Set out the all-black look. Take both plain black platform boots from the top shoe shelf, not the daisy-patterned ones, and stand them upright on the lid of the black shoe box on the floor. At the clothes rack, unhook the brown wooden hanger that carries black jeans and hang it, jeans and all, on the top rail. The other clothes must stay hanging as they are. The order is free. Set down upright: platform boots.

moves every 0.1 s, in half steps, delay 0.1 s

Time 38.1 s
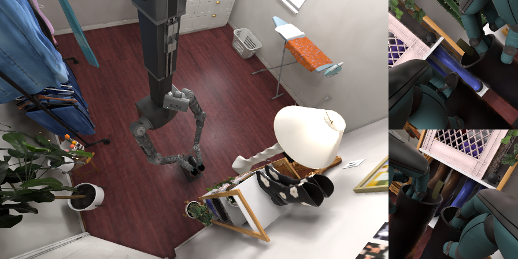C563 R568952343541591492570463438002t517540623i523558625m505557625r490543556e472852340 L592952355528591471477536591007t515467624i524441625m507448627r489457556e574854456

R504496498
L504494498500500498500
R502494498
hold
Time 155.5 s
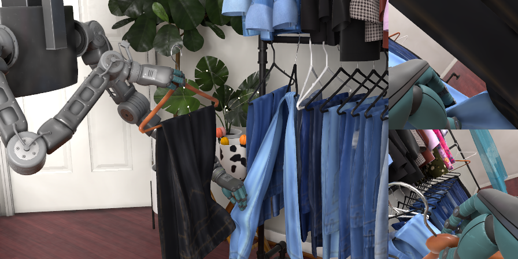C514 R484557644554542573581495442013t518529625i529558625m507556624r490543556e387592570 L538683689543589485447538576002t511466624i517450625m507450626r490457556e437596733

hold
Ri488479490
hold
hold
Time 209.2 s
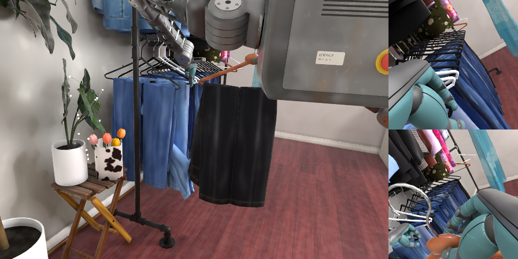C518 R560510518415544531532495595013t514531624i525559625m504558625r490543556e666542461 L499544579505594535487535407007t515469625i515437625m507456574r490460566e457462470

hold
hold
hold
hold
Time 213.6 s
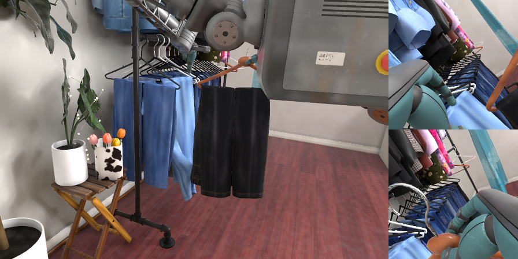C518 R557514541416543533535495594013t515531624i523559626m506558625r490543556e661539466 L497521531497583555486554417021t515478624i515429626m507456574r490460566e445453420

R503498499
R502498497
hold
hold
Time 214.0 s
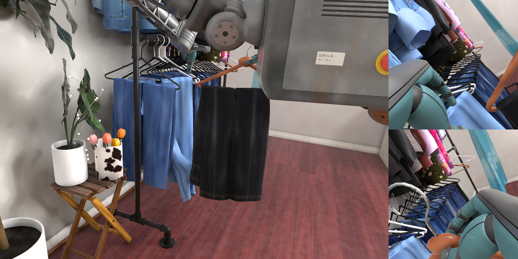C518 R557514540416543534535495594013t515531624i523559626m506558625r490543556e661539466 L497521531497583555486554417021t515478624i515429626m507456574r490460566e445453420

hold
Rt503531487
hold
hold
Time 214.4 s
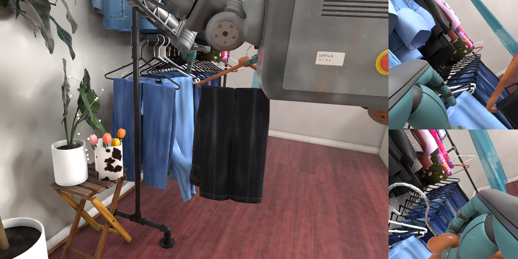C518 R557514540416543533535495594013t514531624i523559626m506558625r490543556e661539466 L497521531497583555486554417021t515478624i515429626m507456574r490460566e445453420

hold
hold
hold
hold
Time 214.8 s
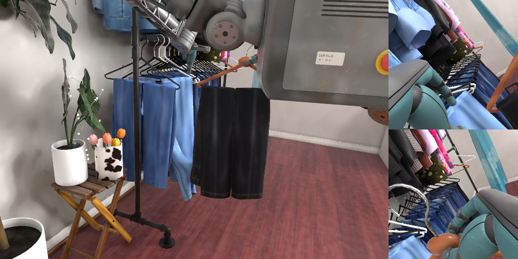C518 R557514540416543533535495594013t514531624i523559626m506559625r490543556e661539466 L497521531497583555486554417021t515478624i515429626m507456574r490460566e445453420

hold
hold
hold
hold
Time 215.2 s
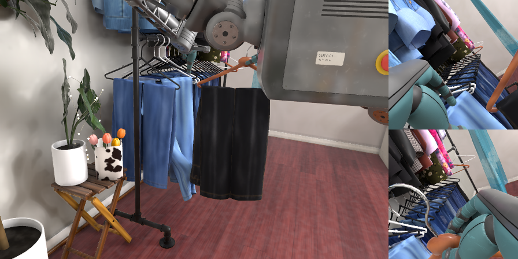C518 R557514540416543533535495594013t514531624i523559626m506559625r490543556e661539466 L497521531497583555486554417021t515478624i515429626m507456574r490460566e445453420

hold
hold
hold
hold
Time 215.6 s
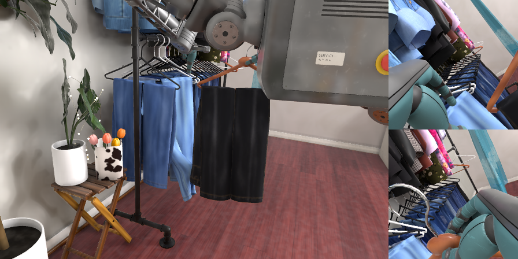C518 R557514540416543533535495594013t514531624i523559626m506559625r490543556e661539466 L497521531497583555486554417021t515478624i515429626m507456574r490460566e445453420

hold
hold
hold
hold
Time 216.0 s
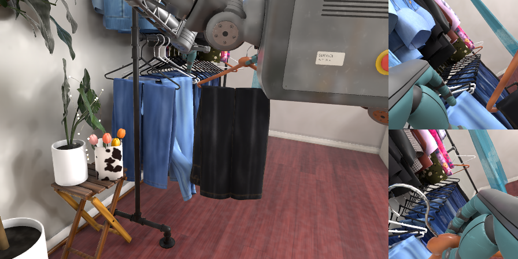C518 R557514540416543533535495594013t514531624i523559626m506559625r490543556e661539466 L497521531497583555486554417021t515478624i515429626m507456574r490460566e445453420

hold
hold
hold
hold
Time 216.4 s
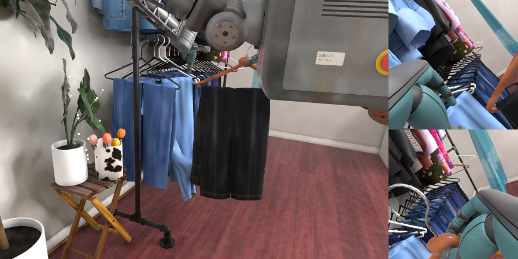C518 R557514540416543533535495594013t514531624i523559626m506559625r490543556e661539466 L497521531497583555486554417021t515478624i515429626m507456574r490460566e445453420

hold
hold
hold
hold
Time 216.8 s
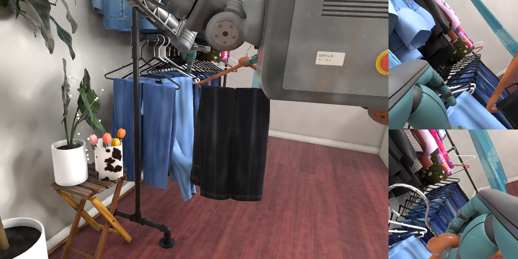C518 R557514540416543533535495594013t514531624i523559626m506559625r490543556e661539466 L497521531497583555486554417021t515478624i515429626m507456574r490460566e445453420

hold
R500498504502502501500 L499514497498500499500
R498498511502504501500e495496504 L500534493497502501500
R495498516500506500500e490494508 L503554488496502500500
R496496518500506500500 L506568483496504500500
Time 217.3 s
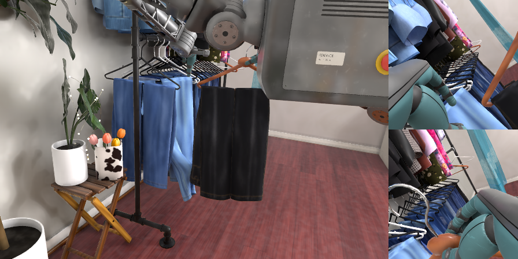C518 R557514541417543535536495593013t514531624i523559626m506558625r490543556e660539466 L497526530497584554485553417021t515478624i515429626m507456574r490460566e444455421

R495498520502508501500 L508576476496504500500
R493498519502508501500 L507576474496504500500i500499500
R490500520502508501500 L507574474
R487498520502506501500 L507574478496502500500
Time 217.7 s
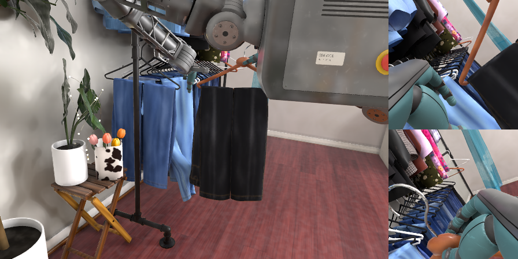C518 R555515545418542539541495591013t514531624i523559626m506558625r490543556e657539467 L498540526499586552483551415021t515478624i515429626m507456574r490460566e441463424

R485498521502506501500 L507576478496504500500
R482498522502506501500 L506576475496504500500t500501500
R473498521 L505574473496504500500
R466496521500502500500e467486515 L503572469496502500500
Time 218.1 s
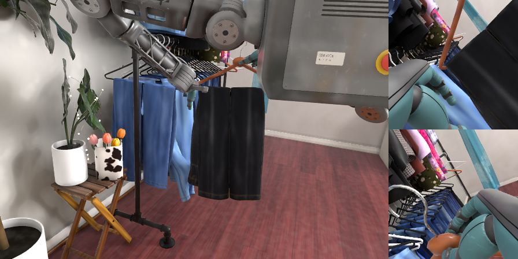C518 R552515550420542543545495589013t514531624i523559626m506558625r490543556e651538468 L500558520501587549481548414021t515478624i515428626m507456574r490460566e439471429

R462496519e467484515 L501570461496502500500
R462496519e467484515 L500568455497500498500
R461498518e472476518 L498566447497500498500
R461496518e481466523 L497564441497498498500
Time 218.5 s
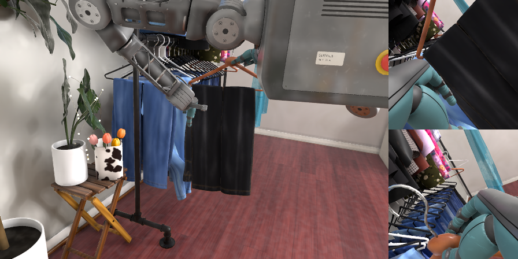C518 R543515554420542543545495589013t514531624i523559626m506558625r490543556e644536471 L500573511502588547481546413022t515479624i515428626m507456574r490460566e438479432

R461496518e484460525 L496560439
R463496517e482460524 L494558437497498498500
R463496517e481458523 L492558436497498498500
R461496518e479456522 L495558436
